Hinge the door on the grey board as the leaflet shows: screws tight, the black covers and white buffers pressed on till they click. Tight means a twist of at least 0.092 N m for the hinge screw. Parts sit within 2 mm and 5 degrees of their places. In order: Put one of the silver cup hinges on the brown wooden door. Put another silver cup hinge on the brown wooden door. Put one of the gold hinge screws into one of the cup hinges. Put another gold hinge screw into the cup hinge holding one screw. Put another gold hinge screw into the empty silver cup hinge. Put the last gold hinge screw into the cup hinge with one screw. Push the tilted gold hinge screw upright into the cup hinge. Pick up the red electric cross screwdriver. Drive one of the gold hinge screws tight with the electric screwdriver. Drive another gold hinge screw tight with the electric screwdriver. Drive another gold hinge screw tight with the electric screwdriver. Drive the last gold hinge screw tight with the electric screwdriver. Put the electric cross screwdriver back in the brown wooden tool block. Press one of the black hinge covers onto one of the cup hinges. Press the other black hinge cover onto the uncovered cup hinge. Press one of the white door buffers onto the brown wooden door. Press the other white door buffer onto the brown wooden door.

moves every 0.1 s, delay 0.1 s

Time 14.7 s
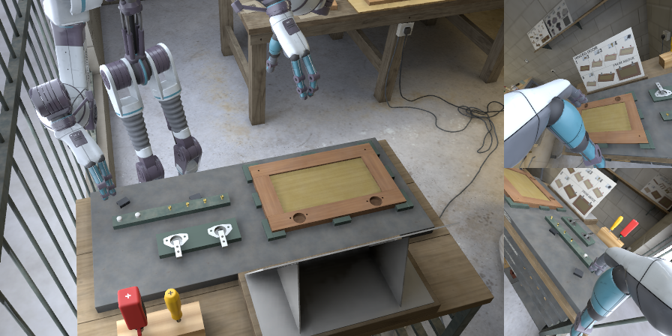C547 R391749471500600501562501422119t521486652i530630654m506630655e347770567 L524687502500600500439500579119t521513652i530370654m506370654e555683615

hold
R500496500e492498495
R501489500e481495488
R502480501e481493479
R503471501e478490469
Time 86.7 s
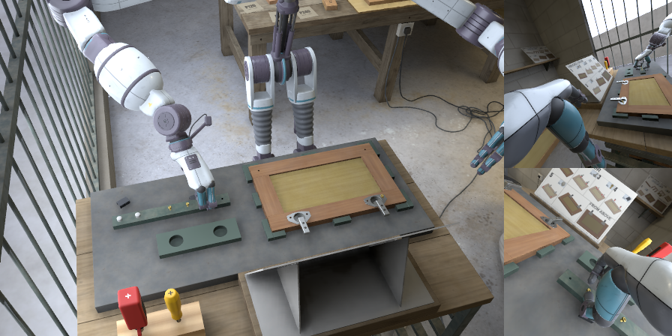C547 R466762457504600492543491410008t524538633i526579636m509554593e375657552 L657726469458590493559533574119t521514652i530370654m506370654e691703599

hold
hold
Rt500503500i500498500
Rt500506500i500495500
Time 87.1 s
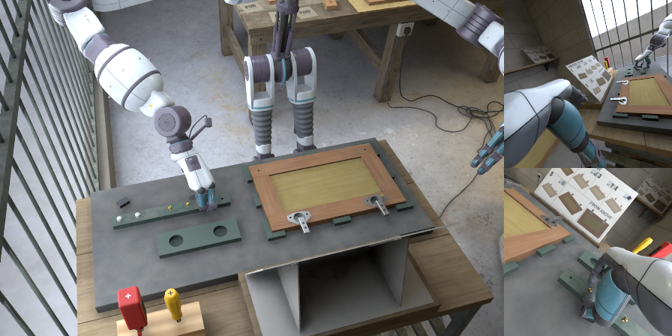C547 R466762457504600492543491410008t524538633i526579636m509554593e375657551 L657726468458590493559533574119t521514652i530370654m506370654e691703599

hold
Ri500495500
Rt500502500i501495500
Rt500502500i501495500
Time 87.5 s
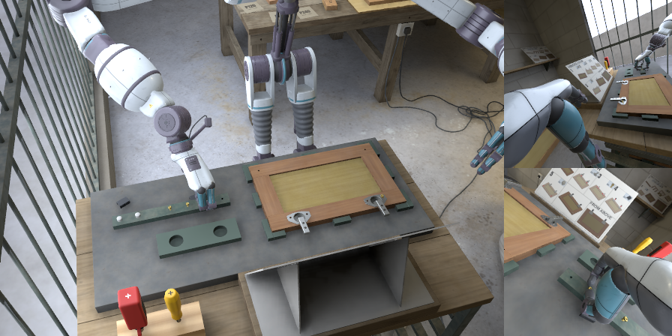C547 R466762457504600492543491410000t524543633i527573636m509554593e375657551 L657726469458590493559533574119t521514652i530370654m506370654e691703599

Rt500503500i501495500
Rt500499500i500499500
Rt500500499i500499499m500500498
Rm500500497
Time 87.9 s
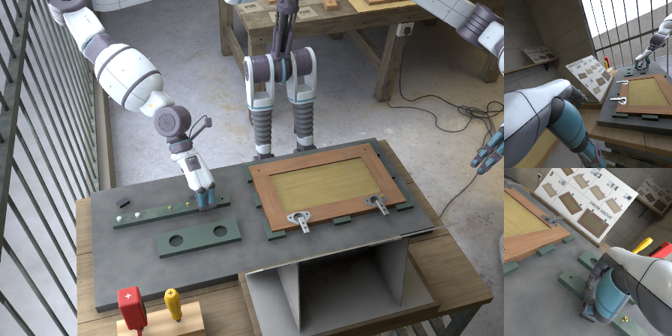C547 R466762457504600492543491410000t524544634i527570636m509554593e375657551 L657726469458590493559533574119t521514652i530370654m506370654e691703599

Rt500503499i500498499m500500496
hold
Rm500500498
hold
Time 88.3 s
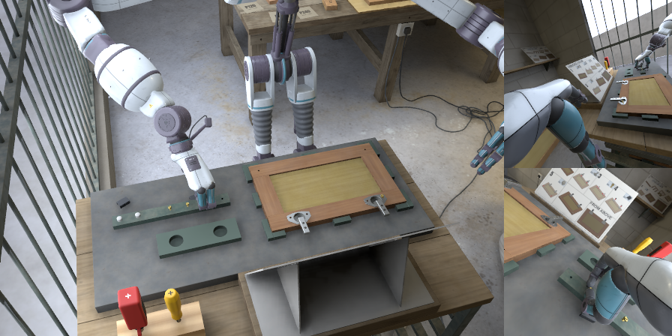C547 R466762457504600492543491410000t524545633i527569635m509554589e375657551 L657726469458590493559533574119t521514652i530370654m506370654e691703599

R500498500t501501500
R500497500
R500496500
R500495500
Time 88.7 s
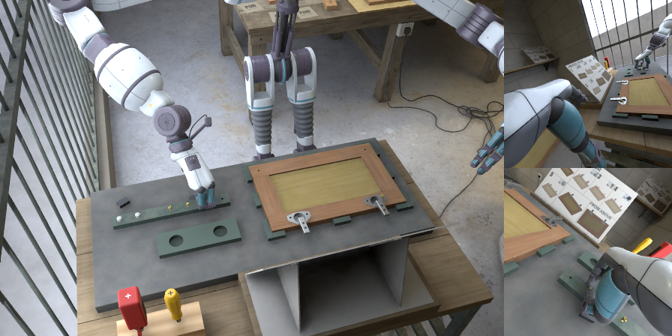C547 R466762457504600492543491410000t524544633i527569635m509554588e375657552 L657726469458590493559533574119t521514652i530370654m506370654e691703599

R500493500
R500491500
R501488500
R503485500
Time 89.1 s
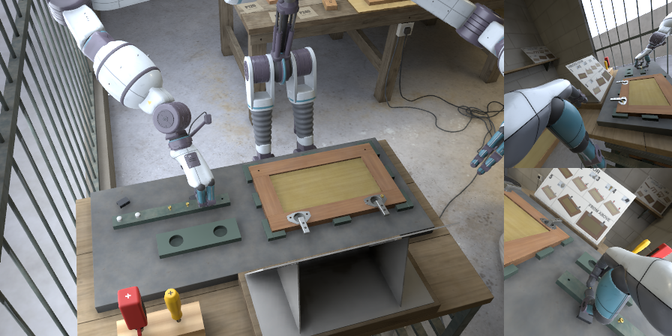C547 R466758457504600492543491410000t524544634i527569635m509554588e374656554 L657726469458590493559533574119t521514652i530370654m506370654e691703599

R513483501
R526483501499500500500
R540489500498500500500
R548497500498500500500
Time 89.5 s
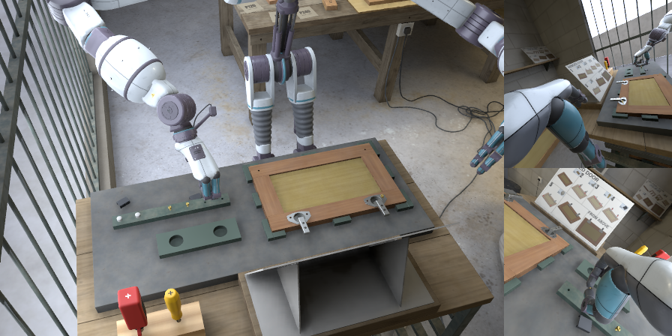C547 R474751458504599491543490410000t524544634i527569635m509554588e376656549 L657726469458590493559533574119t521514652i530370654m506370654e691703599

R552501500498500500500e523500459
R552500500498500500500
R552499500497500499500
R552501502497500499500
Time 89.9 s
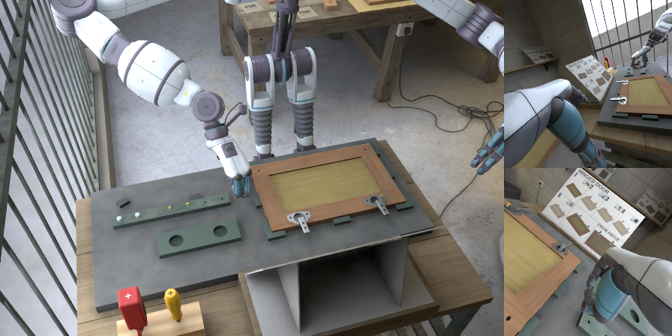C547 R497751457504599488543487410000t524544634i527569635m509554588e387657531 L657726468458590493559533574119t521514652i530370654m506370654e690703599

R552500501e532507461
R551499500498500500500e535505461
R552499500497500499500e537507463
R552501501497500499500e539509465
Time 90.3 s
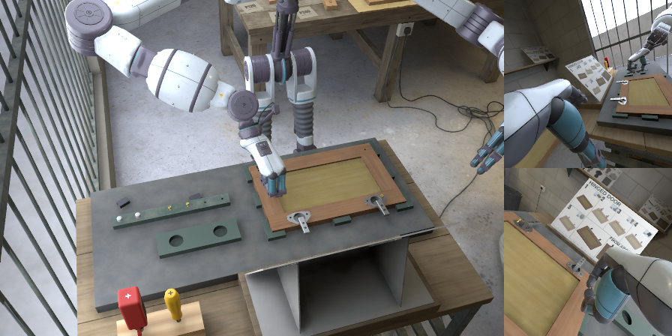C547 R520751457505599485542484411000t524544634i527569635m509554588e402660514 L657726469458590493559533574119t521514652i530370654m506370654e691703599

R552500501497500500500e542509467
R551500501497500500500e543509469
R551500501497500499500e544510471
R551501501498500499500e546510473
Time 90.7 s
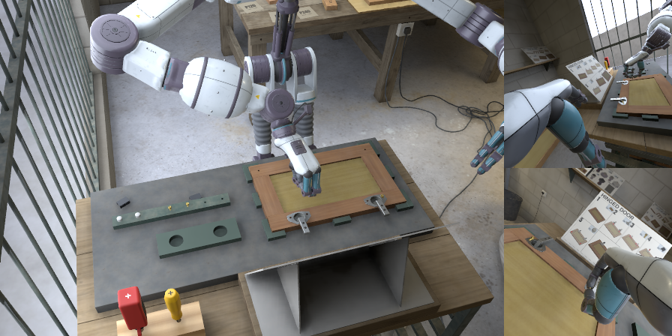C547 R542751457506598481542480411000t524544634i527569635m509554588e421664500 L657726469458590493559533574119t521514652i530370654m506370654e690703599

R552500500498500499500e547509476
R552499500497500500500e549509479
R551500502497500500500e549510481
R549501502497500499500e547510484
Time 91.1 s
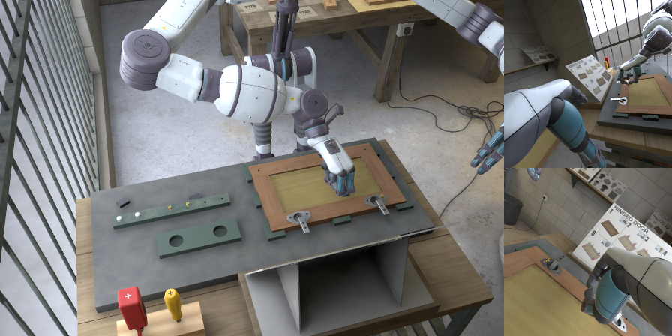C547 R565751457506597478542477412000t524544634i527569635m509554588e443668490 L657726468458590493559533574119t521514652i530370654m506370654e690702599

R541507501e540511488
R531511499e532512493
R517514499e519512497
R506512500e508509500
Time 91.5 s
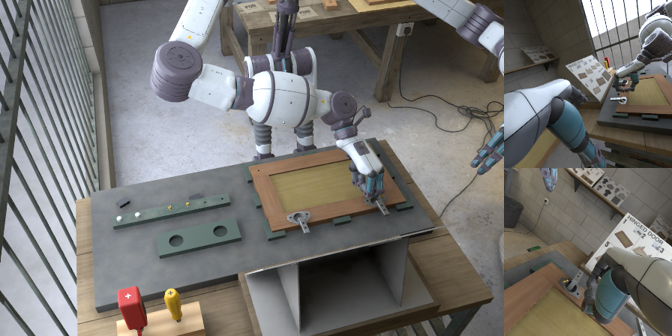C547 R582755457506597476542476412000t524544634i527569635m509554588e457672486 L658726469458590493559533574119t521514652i530370654m506370654e691703599

R500508501499499499500
hold
hold
hold
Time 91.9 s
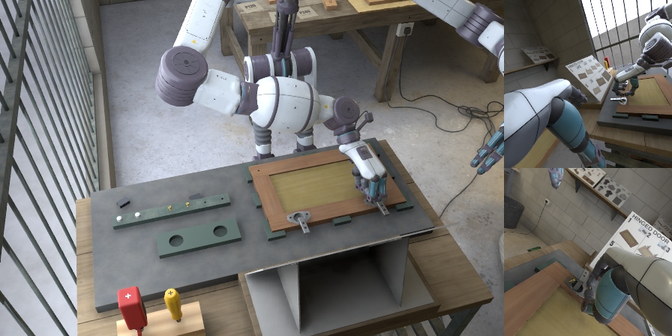C547 R582757457507597475542474413000t524544634i527569635m509554588e457674487 L657726469458590493559533574119t521514652i530370654m506370654e690703599

R501501500
R500502500500501501500
R500503501
R500502500
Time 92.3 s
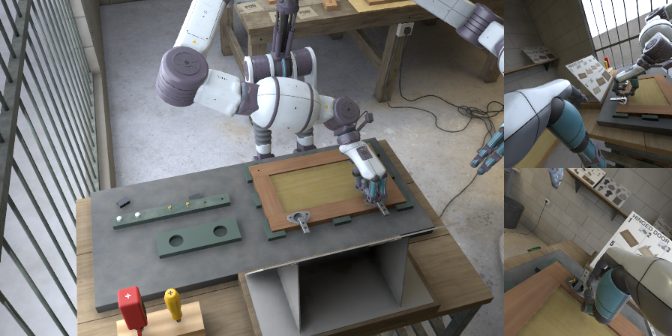C547 R582758457506597475542475413000t524544634i527569635m509554588e458674487 L657726469458590493559533574119t521514652i530370654m506370654e690703599

R500502500
hold
R499501501
R499501501501500500500
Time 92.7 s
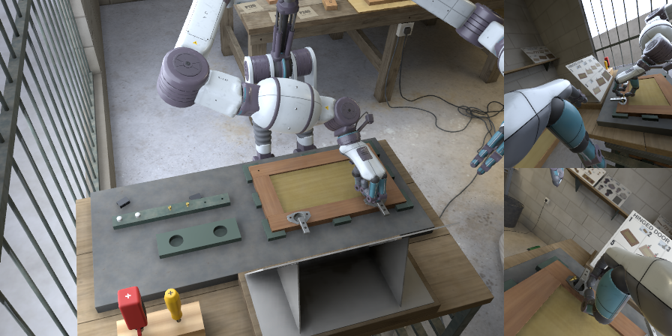C547 R582759458506597475542475413000t524544634i527569635m509554588e458675487 L657726469458590493559533574119t521514652i530370654m506370654e690703599

R500502500505500501500
R501501498508500502500
R501500498506500502500
hold
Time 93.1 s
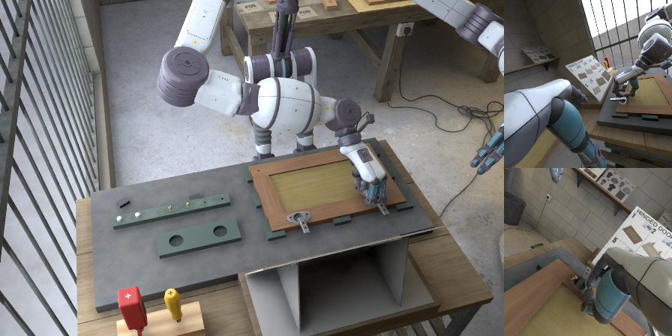C547 R582759457504598482542482411000t524544634i527569635m509554588e458673486 L657726469458590493559533574119t521514652i530370654m506370654e690703599

hold
hold
R500500499503500501500e502493499
R500501498506500502500
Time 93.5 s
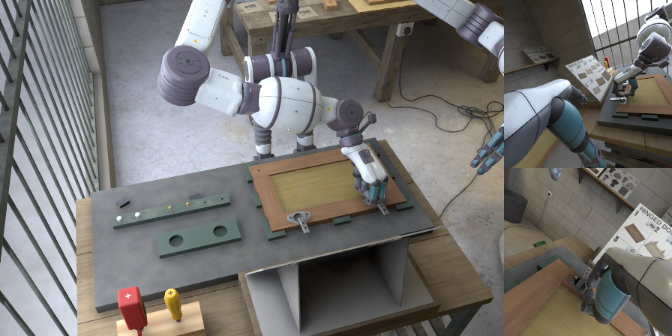C547 R582759458504599484542484411000t524544634i527569635m509554588e459672486 L657726469458590493559533574119t521514652i530370654m506370654e690703599

R501501498505500501500
R500503500503500501500i500499500
R500501500t500501500
Rt500499500i500501500
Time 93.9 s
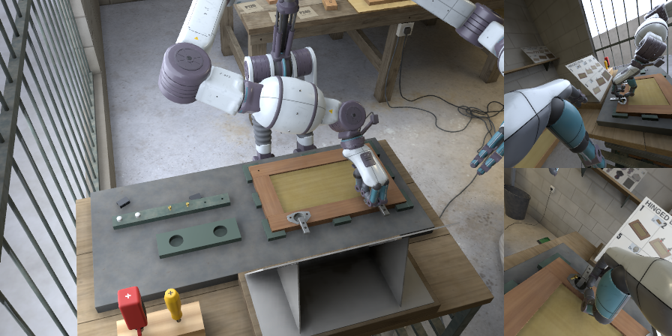C547 R582760457502599490542490410000t524544634i527569636m509554588e459671486 L657726468458590493559533574119t521514652i530370654m506370654e690703599

hold
Rt500498500
Ri500501500
Rt500497500i499504500
Rt500496500i499506500m500500501
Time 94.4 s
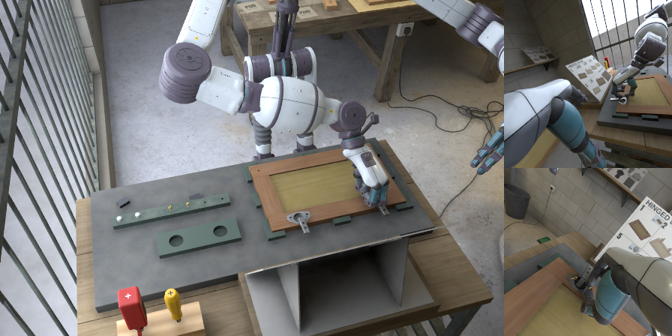C547 R582760457502599490542490410000t524542634i527571636m509554588e459671486 L657726468458590493559533574119t521514652i530370654m506370654e690703599

Rt500497500m500500503
hold
Rm500500503
hold
hold
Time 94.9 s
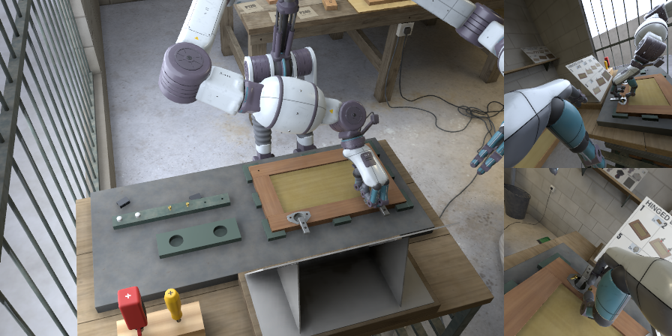C547 R582760457502599490542490410006t524539634i526577636m509554592e459671486 L657726469458590493559533574119t521514652i530370654m506370654e690703599

R500499500t500501500m500500501
R500498500
R500496500
R500494500
R500489500
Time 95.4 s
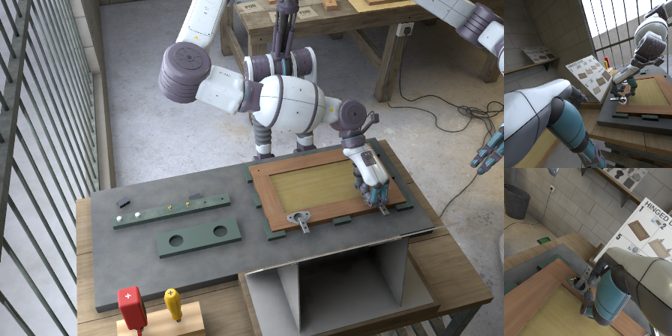C547 R582758457502599490542490410005t524540634i526577636m509554593e459670486 L657726469458590493559533574119t521514652i530370654m506370654e690703599

R497485500t500499500i500501500
R486483500501500500500t500498500i500502500e484486501
R473484499e472485505
R460489499e460489510
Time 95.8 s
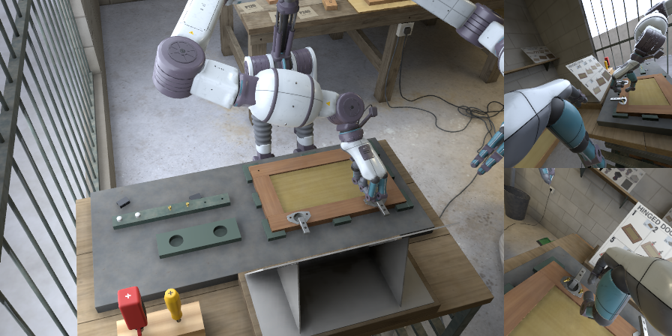C547 R574751457502599490542490410008t524538634i526578636m509554593e452665487 L658726468458590493559533574119t521514652i530370654m506370654e690703599

R451496499e452492515
R447501499e450495518
R448500498e450494521
R449500498e452493523
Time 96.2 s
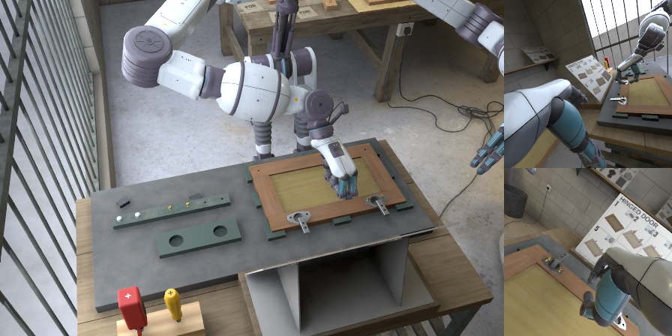C547 R554750457502600490542490410008t524538634i526578636m509554593e431663494 L657726469458590493559533574119t521514652i530370654m506370654e690703599

R449499498e453492525
R448501498501500500500e454494528
R448500498e455494531
R448500499e457493533
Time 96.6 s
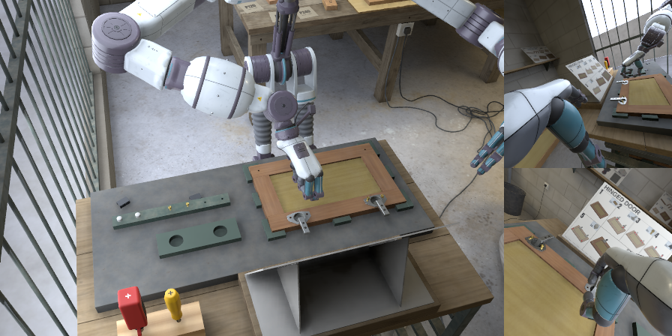C547 R532750456503600491542490410008t524538634i526578636m509554593e411660507 L657726468458590493559533574119t521514652i530370654m506370654e690703599

R448501499e460494534
R448501498e461494535
R449499498e463494537
R449500498501500500500e466495538
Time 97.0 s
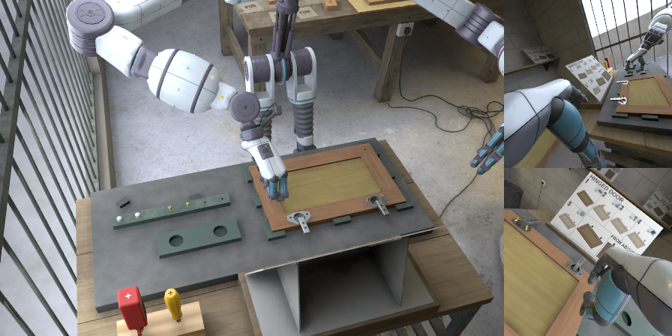C547 R509750456503600491542491410008t524538634i526578636m509554593e394658522 L657727469458590493559533574119t521514652i530370654m506370654e690703599

R448500498e469495539
R448501498e470496540
R448500498e473496540
R448500499e476498540
